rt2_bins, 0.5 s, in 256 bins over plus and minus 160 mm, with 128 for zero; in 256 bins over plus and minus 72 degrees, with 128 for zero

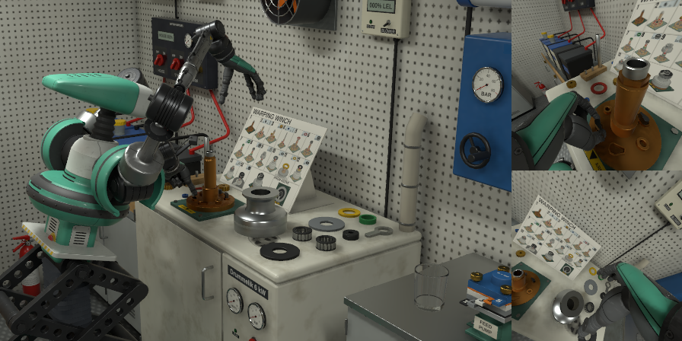R 455 -201 1210, 0 0 -100, 100 0 0, 96, tips 15 -12 123, 21 106 124, 4 106 125, -13 107 122, -28 104 102. L 422 20 874, 47 -17 -87, -35 -94 0, 9, tips 15 -30 124, 15 -65 125, 7 -45 62, -10 -43 55, -22 -42 51. Base. Camera -666 -1873 1595, 55 78 -29, 82 -58 0

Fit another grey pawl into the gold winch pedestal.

0 128 128 128 128 128 128 0 128 128 128 128 128 128 128 128 128 128 128 128 128 128 128 130 127 124 127 128 127 255 128 128 128 128 128 128 128 128 128 128 128 128 128 128 128 128 128 128
